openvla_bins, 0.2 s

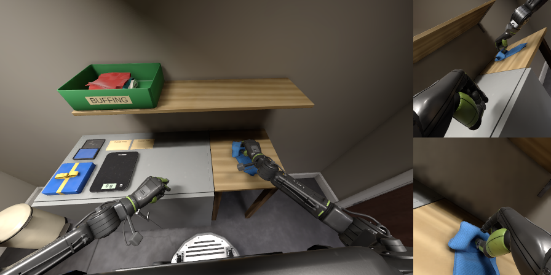R 193 62 752, -15 17 97, -6 -98 17, 0, tips 15 38 123, 16 56 124, 7 45 62, -10 43 56, -22 42 51. L -160 215 571, 31 28 91, -54 84 -8, 0, tips 21 -44 80, 18 -47 124, 6 -43 74, -10 -40 66, -22 -38 60. Base. Camera 1441, 0 -67 -74

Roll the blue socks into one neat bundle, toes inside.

128 124 134 109 130 127 2 128 128 128 128 128 128 128 128 128 128 128 128 128 128 128 128 128 128 128 128 128 0 128 128 128 128 128 128 128 128 128 128 128 128 128 128 128 128 128 128
